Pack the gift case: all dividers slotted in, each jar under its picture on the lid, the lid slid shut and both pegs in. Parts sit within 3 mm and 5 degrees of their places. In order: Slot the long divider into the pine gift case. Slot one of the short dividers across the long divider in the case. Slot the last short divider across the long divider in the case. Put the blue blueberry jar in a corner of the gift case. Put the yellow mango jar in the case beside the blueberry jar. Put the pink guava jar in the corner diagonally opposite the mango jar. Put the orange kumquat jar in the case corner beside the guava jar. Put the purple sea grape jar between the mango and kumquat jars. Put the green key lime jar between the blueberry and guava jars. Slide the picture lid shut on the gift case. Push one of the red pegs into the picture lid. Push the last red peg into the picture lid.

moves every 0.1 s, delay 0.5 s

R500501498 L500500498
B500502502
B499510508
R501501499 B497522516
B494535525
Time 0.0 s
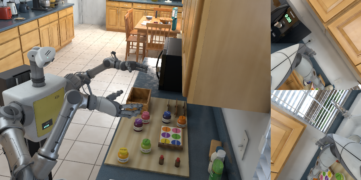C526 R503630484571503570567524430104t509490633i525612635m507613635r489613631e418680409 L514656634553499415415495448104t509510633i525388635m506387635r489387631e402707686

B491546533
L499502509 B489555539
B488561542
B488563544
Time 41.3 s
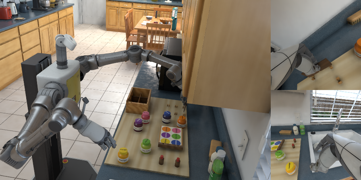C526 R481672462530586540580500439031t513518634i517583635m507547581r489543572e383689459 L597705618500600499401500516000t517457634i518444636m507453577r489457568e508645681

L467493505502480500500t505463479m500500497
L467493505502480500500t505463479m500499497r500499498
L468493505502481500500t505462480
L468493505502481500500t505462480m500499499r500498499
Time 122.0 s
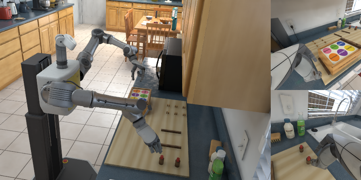C526 R540701490538591518543500410012t515531634i517571636m506547580r489543571e433625476 L515693676487591461405500532024t514477634i516421636m507453580r489457572e431639759

hold
R500499501
hold
hold
hold
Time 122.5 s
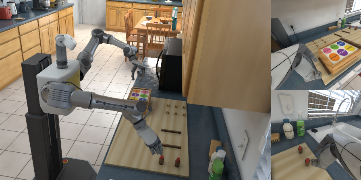C526 R540701489538591519544500410012t515531634i517571636m506547580r489543571e432625476 L515693676487591461405500532024t514477634i516421636m507453580r489457572e431639759

R503510502
R507520504
R508523504
R508519504
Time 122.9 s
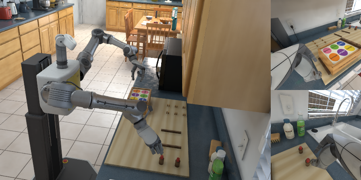C526 R540701489538591519544500410012t515531634i517571636m506547580r489543571e432625476 L515693676487591461405500532024t514477634i516421636m507453580r489457572e431639759

R506515503
R504513503
R502507501500500499500
R500502500
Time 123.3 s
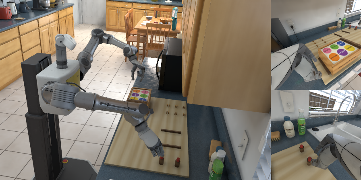C526 R543706490538591519544500410012t515531634i517571636m506547580r489543571e436627477 L515693676487591461405500532024t514477634i516421636m507453580r489457572e431639759

hold
Rt500501500i500496499
Rt500504500i500493499
Ri500494500
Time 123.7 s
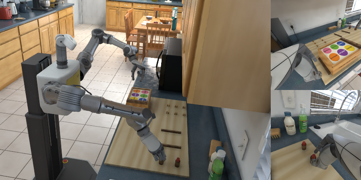C526 R545713491538591519544500410012t515531634i517571636m506547580r489543571e441630478 L515693676487591461405500532024t514477634i516421636m507453580r489457572e431639759

Rt500504500i500496500
Rt500504500i500496500
Ri501495500
Ri500497499
Rt500508498i501492497m500500498r500500498
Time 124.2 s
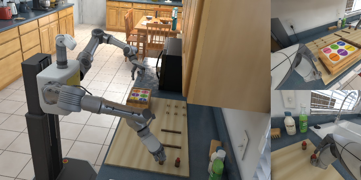C526 R545713491538591519544500410009t516532634i517567635m506547580r489543571e441630478 L515693676487591461405500532024t514477634i516421636m507453580r489457572e431639759

Rt501514495i502488495m501500496r500500497
Rt501515495i502487495r500500497
R499498500t502516495i503485495m500500497r500500497
R499491500t501516495m500500497r500500497
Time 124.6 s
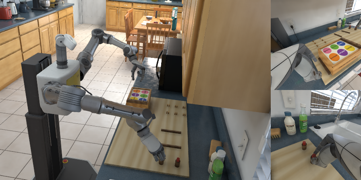C526 R545713491538591519544500410004t516535634i517563636m506547580r489543571e441630478 L515693676487591461405500532024t514477634i516421636m507453580r489457572e431639759

R499483500t501516495m500500497r500500497e498492503
R499474500t501516495i502484494m500500497r500501497
R499467502t502516494i502483493m500500497r500501497
R497465507t502516494m500500497r500501497
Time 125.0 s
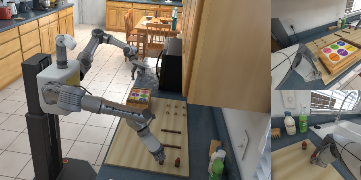C526 R545713491538591519544500410002t516537634i517562635m507548577r489543569e441630478 L515693676487591461405500532024t514477634i516421636m507453580r489457572e431639759

R496469516t502516495m500500497r500501497
R494478533t502517495i502484494m500500497
R493486549t502517495m500501498r500501499
R491491556t502517494r500501499e517483520
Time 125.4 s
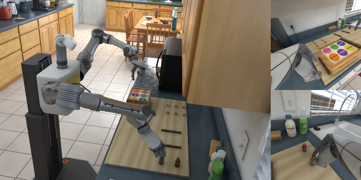C526 R546707491538590519544500410002t516537634i518562636m507548573r489544565e439627478 L515693676487591461405500532024t514477634i516421636m507453580r489457572e431639759

R491491557t502517495
R490491557t502517495m500500499
R490491556t502517495
R491492555t502517494
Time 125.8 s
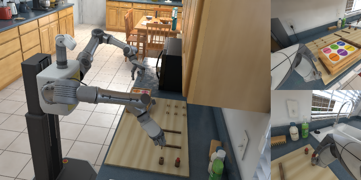C526 R544695499538590519544500410002t516536634i518561635m507548569r489545561e437622480 L515693676487591461405500532024t514477634i516421636m507453580r489457572e431639759

R491491555t502517494e522485532
R491491556t502516494e522484535
R491491556t502516494
R490492555t502516494
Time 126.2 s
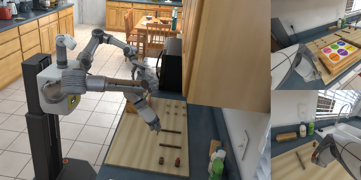C526 R540691523539590518544500410002t516537634i517562635m507549568r489546560e443615488 L515693677487591461405500532024t514477634i516421636m507453580r489457572e431639759

R490493554t502516495
R490494555t502516495
R491495556t502516495e519491545
R491497556t502517495
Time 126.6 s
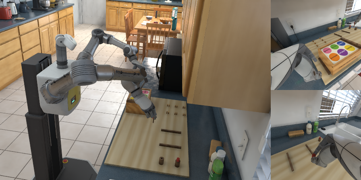C526 R536687546539590518543500410002t516537634i517562636m507549567r489546560e452609501 L515693677487591461405500532024t514477634i516421636m507453580r489457572e431639759

R490499555t502517495
R490501554t502517494
R491501550t502516494
R493501538t502516494
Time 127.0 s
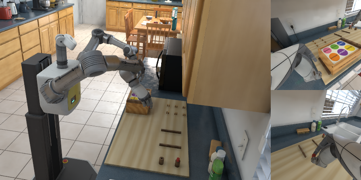C526 R531685570538591518543500410002t516537634i517562635m507549567r489546560e460604518 L515693677487591461405500532024t514477634i516421636m507453580r489457572e431639759

R495501525t502516494
R497500511t502516495
Rt502516495
Rt502516495
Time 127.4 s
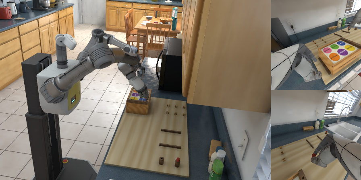C526 R527684594538591518543500410002t516537634i517562635m507549567r489546560e466602538 L515694677487591461405500532024t514477634i516421636m507453580r489457572e431639759

Rt502517495
Rt502517495
Rt502517495
Rt502516494
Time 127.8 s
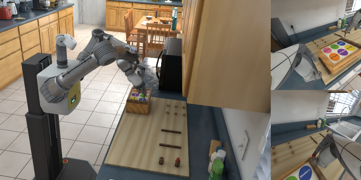C526 R525685606538591518543500410002t516537634i517562635m507549567r489546560e468603548 L515693677487591461405500532024t514477634i516421636m507453580r489457572e431639759

R498499498t502516494
Rt502516494
R499499498t502516495
Rt502516495
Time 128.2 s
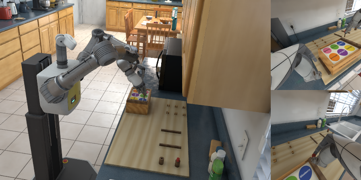C526 R525685606538591519544500410002t516537634i517562635m507549567r489546560e468603548 L515693677487591461405500532024t514477634i516421636m507453580r489457572e431639759

Rt502516495
R498501499t503526490i505474488m500500501r500500501
R497504499500501500500t505537482i508464480
R497506499t505538481i508463479e502502506
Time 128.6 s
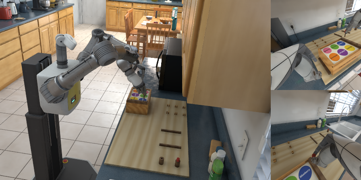C526 R525685606538591519544500410002t516537634i517562635m507549567r489546560e468603548 L515693677487591461405500532024t514477634i516421636m507453580r489457572e431639759

R498506499t505538481
R498506499t505538481i508463478r500500499
R498506499t505538481m500500499
R499506499t505538481
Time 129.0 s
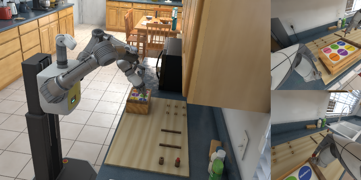C526 R525686606538591519544500410002t516537634i517561635m507549568r489546560e468603548 L515693677487591461405500532024t514477634i516421636m507453580r489457572e431639759

R499506499t505538481
R499504499t505538481
R498503499t505538481
Rt505538481
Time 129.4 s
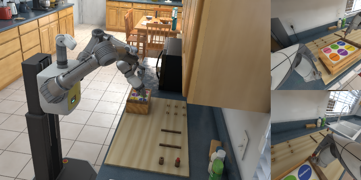C526 R524689606538591518543500410001t517538634i517561635m507549568r489546560e469604549 L515693677487591461405500532024t514477634i516421636m507453580r489457572e431639759

Rt505538481
Rt505538481
R499505500t505538481
R499511500t505538481
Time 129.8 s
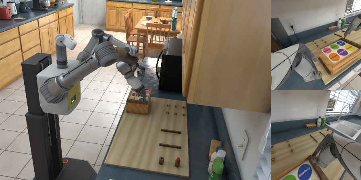C526 R525690606539590518543500410001t517538634i517561635m507549567r489546560e470604549 L515693677487591461405500532024t514477634i516421636m507453580r489457572e431639759

R498515499t505538481
R498518499t505537481
R499517500t505537481
R499514500t505537481
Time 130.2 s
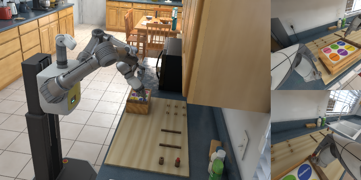C526 R524690606539590518543500410001t517538634i517561635m507549567r489546560e470605549 L515693677487591461405500532024t514477634i516421636m507453580r489457572e431639759

R499510499t505537481
Rt505537481
R499504499t505537481
R499500499t505537481
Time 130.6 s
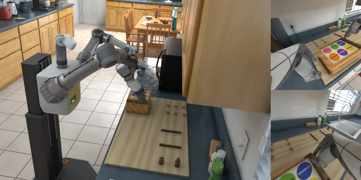C526 R524695606539590518543500410001t517538634i517561635m507549567r489546560e471607550 L515693677487591461405500532024t514477634i516421636m507453580r489457572e431639759

R499498499t502520493i504479492
Rt500501500i500499500
R499499500t500499500i498500500
Ri495500499
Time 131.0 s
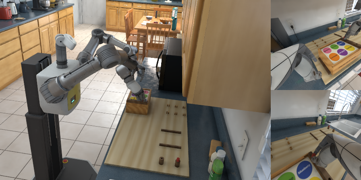C526 R524697606539590518543500410001t517538633i517561635m507549567r489546560e473608551 L515693677487591461405500532024t514477634i516421636m507453580r489457572e431639759

Rt500500499i499500499
R499499499t500500499i499500499
Rt499496499i498504499m500500501r500500501
Rt499494500i498508499m500500502r500498505
